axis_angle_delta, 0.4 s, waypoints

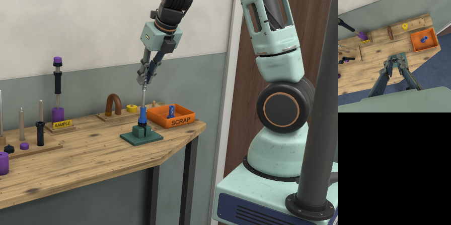R 526 -231 198, 40 -15 -91, -36 -93 0, 14. Camera -251 1000 624, 46 -82 -34, -86 -51 7

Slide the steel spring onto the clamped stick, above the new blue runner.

position: 0.0 0.0 -2.2; rotation: 0.39 0.66 0.64 0.1; gripper: 0.9
